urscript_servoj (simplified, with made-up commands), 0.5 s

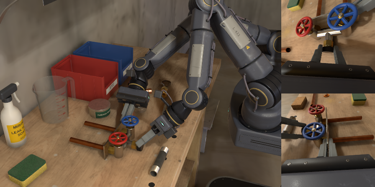R joints -32 79 8 57 52 32 80, 506 351 45, 0 86 -50, 100 0 0, 4. L joints -28 52 -78 135 145 46 -169, 414 422 29, 65 36 -67, 0 -88 -48, 31. Torso joints 521. Camera 126 1206 706, 30 -81 -51, -94 -35 0
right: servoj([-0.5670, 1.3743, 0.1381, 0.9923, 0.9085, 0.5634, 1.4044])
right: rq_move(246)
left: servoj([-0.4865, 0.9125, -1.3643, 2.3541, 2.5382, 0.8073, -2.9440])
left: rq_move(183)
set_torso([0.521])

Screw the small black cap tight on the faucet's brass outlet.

right: servoj([-0.5680, 1.3738, 0.1414, 0.9949, 0.9118, 0.5537, 1.4007])
right: rq_move(255)
left: servoj([-0.4045, 0.7952, -1.3667, 2.2901, 2.2204, 0.8012, -2.7016])
left: rq_move(155)
